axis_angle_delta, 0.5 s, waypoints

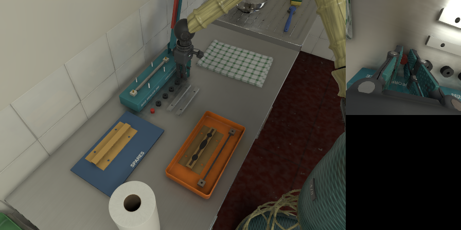R 680 -510 22, 0 0 -100, 31 95 0, 15. Base. Camera 520 365 832, 15 -60 -78, -97 -23 -1

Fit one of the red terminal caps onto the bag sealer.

position: 0.4 -0.2 7.5; rotation: 0.15 -0.98 -0.09 0.1; gripper: 0.0
base: 0.0 0.0 0.0
